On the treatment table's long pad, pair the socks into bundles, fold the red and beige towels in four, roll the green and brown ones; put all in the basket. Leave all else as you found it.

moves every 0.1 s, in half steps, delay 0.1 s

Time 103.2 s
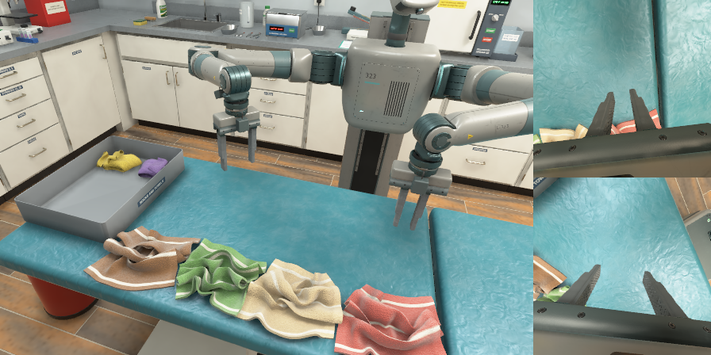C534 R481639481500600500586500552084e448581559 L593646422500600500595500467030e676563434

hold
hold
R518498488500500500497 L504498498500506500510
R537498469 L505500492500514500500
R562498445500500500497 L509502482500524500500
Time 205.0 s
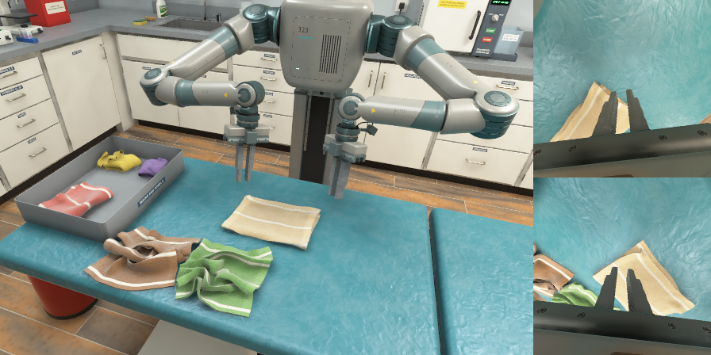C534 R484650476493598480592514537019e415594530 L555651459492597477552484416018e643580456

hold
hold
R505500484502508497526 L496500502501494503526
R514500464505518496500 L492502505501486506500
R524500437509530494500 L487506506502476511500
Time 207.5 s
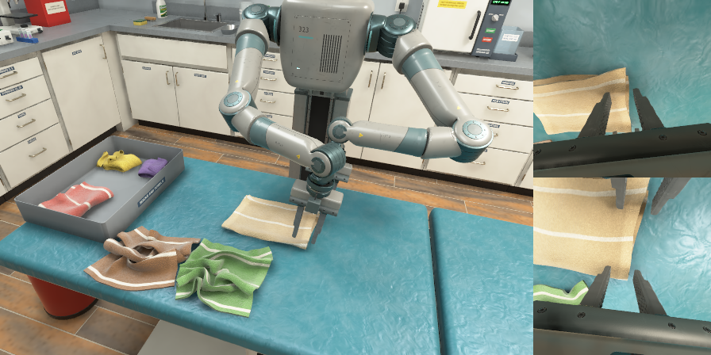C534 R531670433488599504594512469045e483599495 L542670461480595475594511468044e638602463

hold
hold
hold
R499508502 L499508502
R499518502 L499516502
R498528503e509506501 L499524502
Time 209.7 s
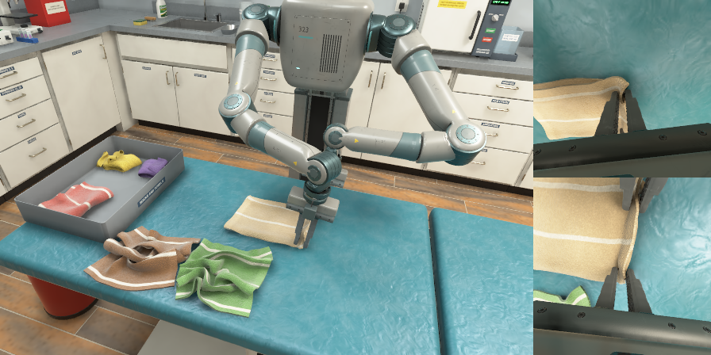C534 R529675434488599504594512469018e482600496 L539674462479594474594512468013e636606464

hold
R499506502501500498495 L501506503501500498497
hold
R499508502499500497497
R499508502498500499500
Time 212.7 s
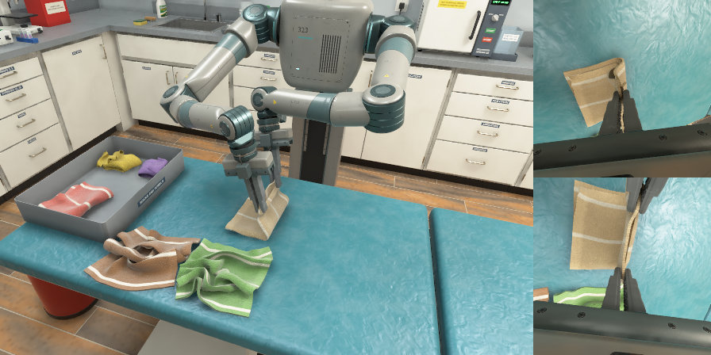C534 R497653444529595491590470470007e431604520 L508653472517591462590470469006e568574457

R438526519489500469500 L444528521493500474500e370464557
R443528518488500471500 L448532518493500474500e387492560
R450534515490502475500 L453536517494500477500
R456540512491502477500 L459542516494500480500
R462550511493500478500 L463550517495500482500
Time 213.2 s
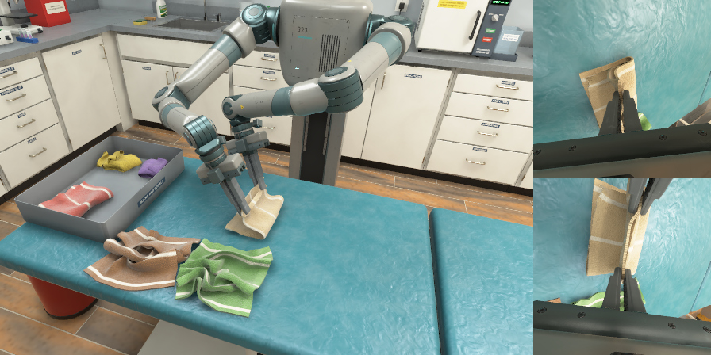C534 R487659448545588485583453472007e422609533 L498658475531585457584454472006e549570466

R466554512493500481500 L469556515495500482500
R473554509494500484500 L475554513495500485500e450558556
R480544506494502487500 L482548510496500488500e465554547
R489528502 L491532506
hold
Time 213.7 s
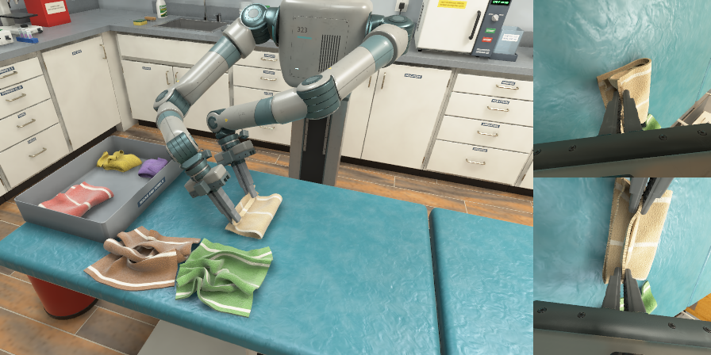C534 R481669450555581482577442474007e420616543 L492668477540579454579445474006e537579477

L502508504
hold
L503502502501500498500
L503502502
hold
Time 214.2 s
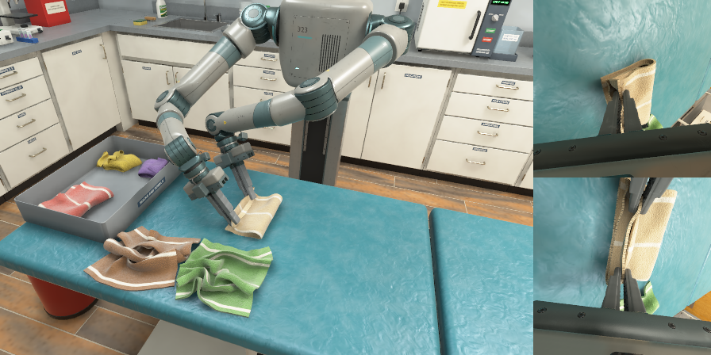C534 R481671450556581481576441474007e420617544 L492669478541579454579444474006e536582479

R502498501500500500519 L503502502501500498520
hold
R502496501 L503500502
hold
hold
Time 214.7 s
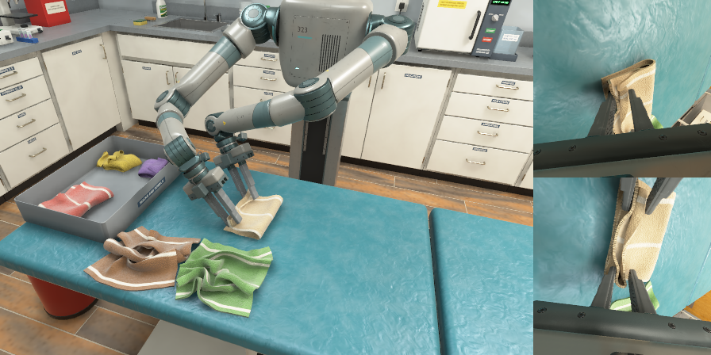C534 R480670450556581481576441474026e420617544 L492670478542578454578443474026e536582479

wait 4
R504498500 L504498500
hold
hold
hold
R498500503502500508500 L499500502502500508500
R491502506505500515500 L491502503505500518500
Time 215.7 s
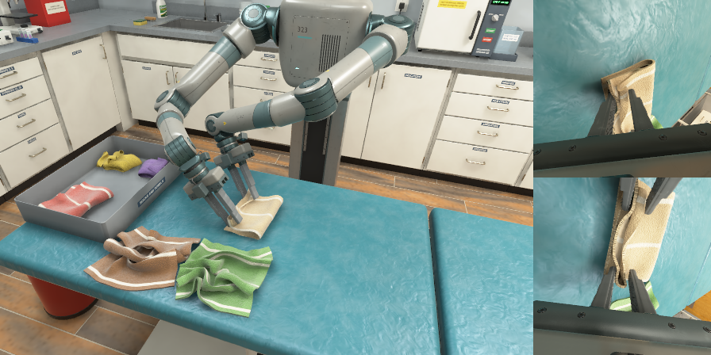C534 R481670450556581482577441474026e420617544 L492670478541579454578444474026e536582479

R480502509507500526500 L480504509509500530500
R466502512510500533500 L466504512511500538500
R451500516510500535500 L450504518513500542500
R442496520510500535500 L438500522514500545500
R439484520510500533500 L444488521515500543500e541498469
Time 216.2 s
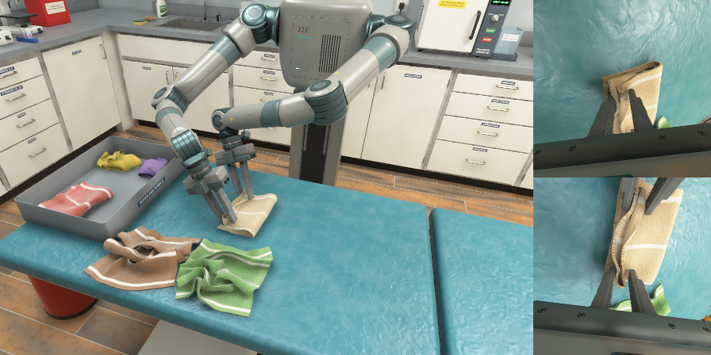C534 R474671452538591487587459471026e418612541 L485671480521589460589466470026e543582473

R442468520511500531500 L460472517516500541500e552490460
R453446517509498527500 L480446513518500538500e563476450
R462432514507496526500 L495428511519500534500
R471432515503488521500 L512424508516500523500
R476440515498478518500 L527434506513500513500
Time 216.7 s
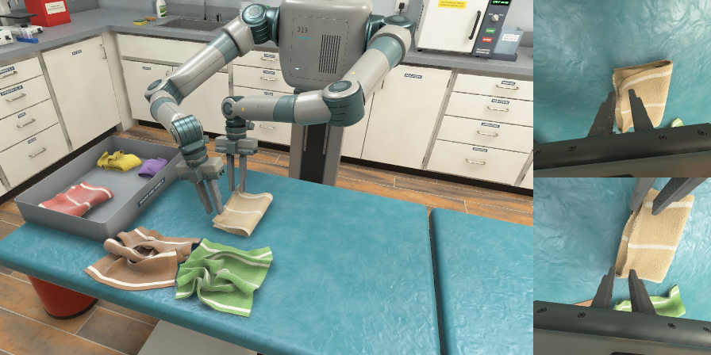C534 R465663455522597492593476470026e415605538 L480663483499596470594491468026e552579466

R480452520496472514500 L546444499508498505500
R482460524495468511500 L564450494508498503500
R488464526495468511500 L582454487507500500500e581472460
R493468529495468511500 L595456483507500500500e591470459
R497470531494468513500 L606462480507500500500e605472459
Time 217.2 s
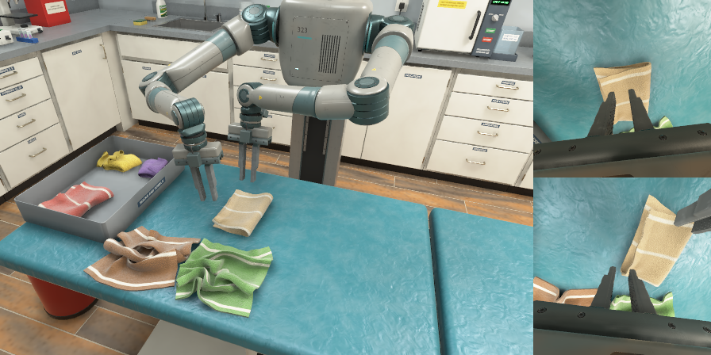C534 R461654460514599493599486491026e411598538 L492651481495597477595497468026e568572456

R495474533494468513500 L610468478509500501500e612476463
R499478535495468511500 L612472477
R502484534495468511500 L611478476507500500500
R504490534495466511500 L607484479507500500500
R508494532495464511500 L602490478508498498500
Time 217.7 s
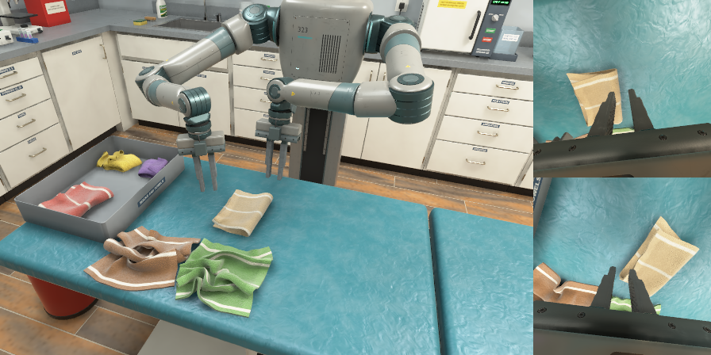C534 R460650466507599491599494514026e408595541 L513646476495598482595499467026e591568449

R511496531495462511500 L597496479508498498500
R514496530495462511500 L592498479509500497500
R515498531496460509500 L592498479509500497500
R519498534496460509500 L592498479509500497500e600490503
R520498535498460511500 L592498479509500497500e598486506
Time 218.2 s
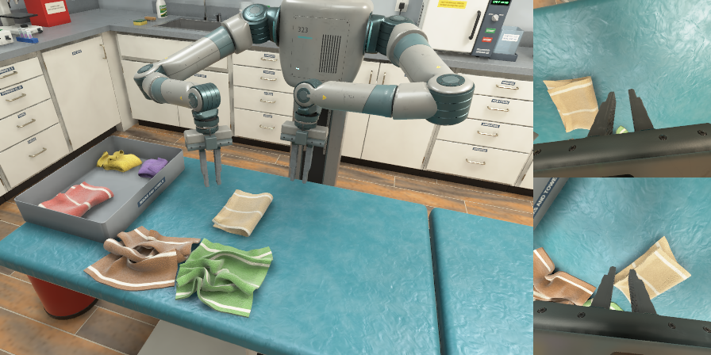C534 R462650472503599489592502540026e406594543 L531646471496599488595500468026e612568448

R522498536497460512500e497490498 L592498479509500497500
R525500535497460512500 L592498479509500497500
R527500536495460511500 L593500477508500495500
R530502538496460509500 L593500477507500497500
R530502538498460511500 L593500477508500498500
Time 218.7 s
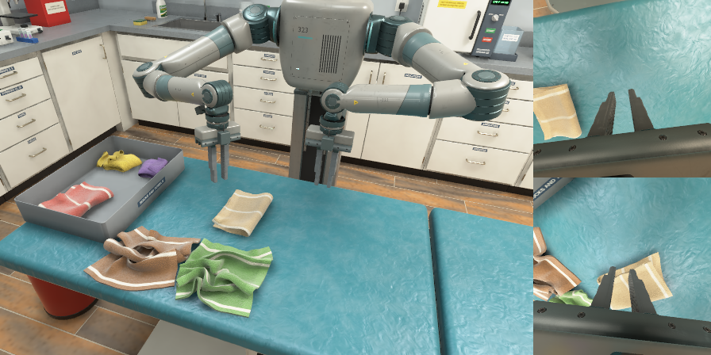C534 R467650478498599487579509561026e406593543 L548646467498600493595500468026e628566450

R534502539498460511500 L593498477508500498500
R535502537498462511500 L592498476509500497500
R533502533496466509500 L581498478
R528502527497472508500 L566498483507500497500
R519500519 L543498489
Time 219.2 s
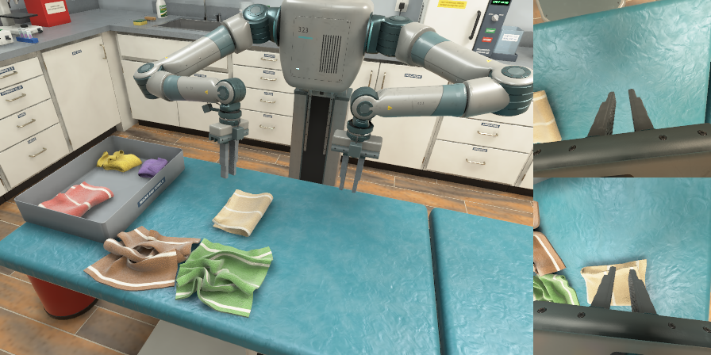C534 R473651485495599484560516579026e406593542 L565646462499600499595500468026e648564456

hold
hold
hold
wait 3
R499500502 L498498503
hold
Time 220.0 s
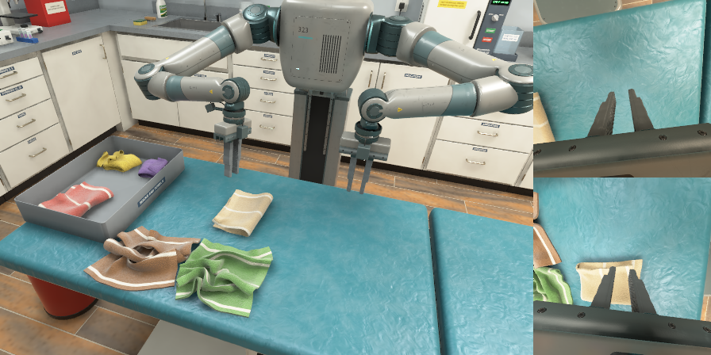C534 R475651486494599484555517582026e407594542 L569646460500600500595500468026e653564458

hold
hold
hold
R534514496499488502532
R564530489500478504500
R582550487498468506500
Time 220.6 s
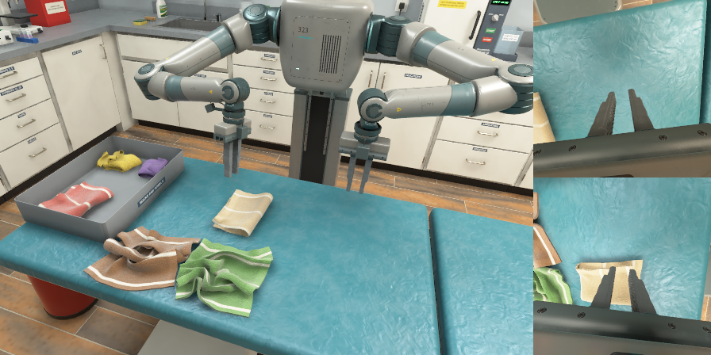C534 R475651486494599484554517582034e407594541 L569646460500600500595500468026e652564458

R578562486498468506500
R560576491498474506500
R541582496498482503500
R524562499 Le497492498
R512536500
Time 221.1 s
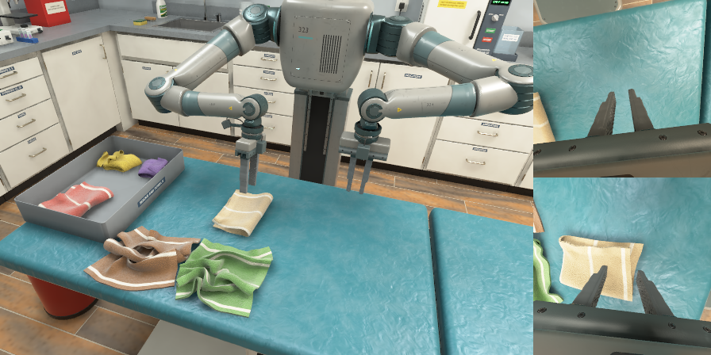C534 R489666483494598482537519591058e418604533 L569646460500600500595500468026e652564458

hold
hold
hold
hold
R499510502
R499522502
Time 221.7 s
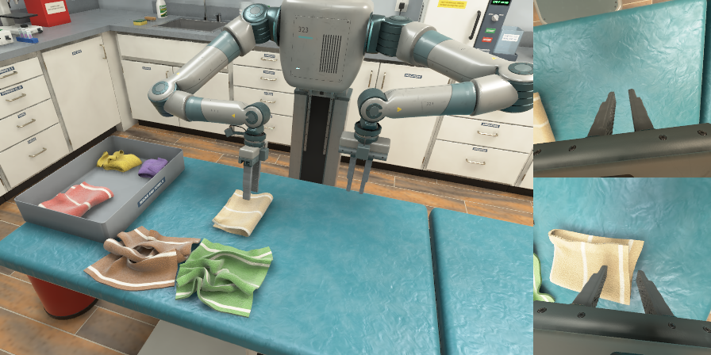C534 R490669483494598482536519591058e419605534 L569646460500600500595500468026e652563457

R499534502
R500534500
R500526500
hold
hold
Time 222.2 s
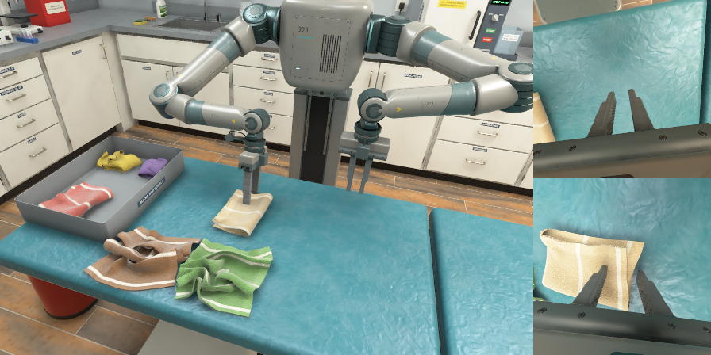C534 R490674483494598482536519591058e419607535 L569646461500600500595500468026e652563457

hold
hold
R498506496498500499494
R497506491497500501500
R496504488494500501494
